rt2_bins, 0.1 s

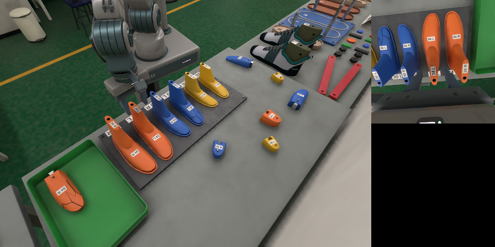R 416 -234 126, -1 0 -100, 15 -99 0, 54. Base. Camera 830 -324 563, -49 33 -81, 57 82 -1

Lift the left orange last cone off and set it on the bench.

0 127 129 117 128 128 128 128 128 128 128
